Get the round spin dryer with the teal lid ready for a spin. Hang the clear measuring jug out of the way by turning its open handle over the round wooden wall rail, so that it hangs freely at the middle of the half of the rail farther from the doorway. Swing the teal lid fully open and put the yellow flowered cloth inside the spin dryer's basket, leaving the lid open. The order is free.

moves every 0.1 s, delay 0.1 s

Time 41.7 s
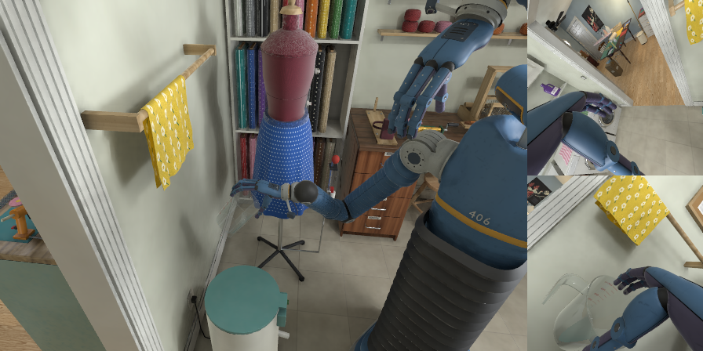C535 R485690478428569510434428520116t516477640i523609641m506608642r490605638e602752537 L568557375500600500578500562116t515527639i523389642m506389642r489389637e679540314

R506456515491513510500e485506469
R506455516490513509500e478502469
R506453517489514507500e469498467
R506452518489514505500e461493463
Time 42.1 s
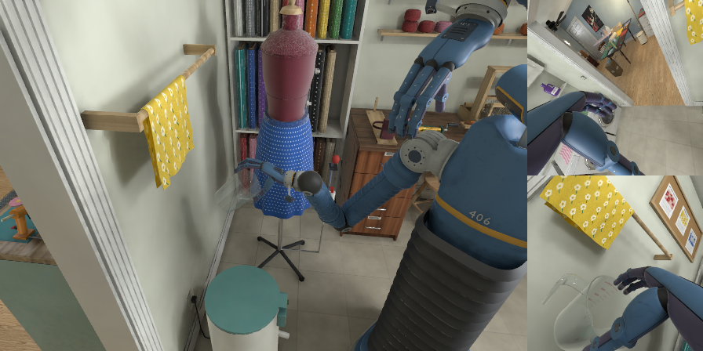C535 R487672485421560515450424542116t516477640i523609641m506608642r490605638e596754524 L568557375500600500578500562116t515527639i523389642m506389642r489389637e679540314

R505449518488514504500e453487462
R505449519487514503500e448480462
R506449520487514502500e446474464
R506448520487514501500e445467467
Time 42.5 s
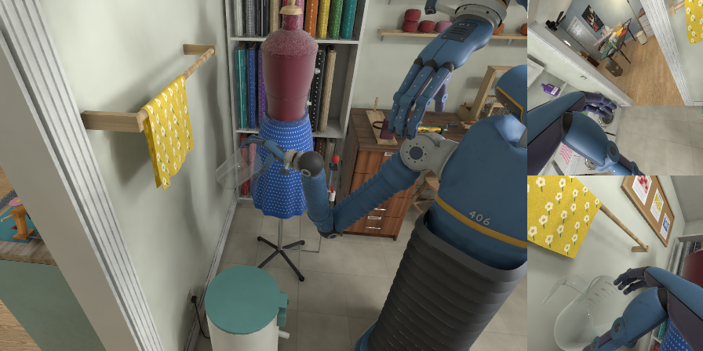C535 R488652493422560519464432564116t516477640i523609641m506608642r490605638e577749508 L568557375500600500578500562116t515527639i523389642m506389642r489389637e679540314

R505448521487514502500e445462470
R505448521487514502500e447458475
R505449521487514502500e450454479
R504448521487514502500e453449482
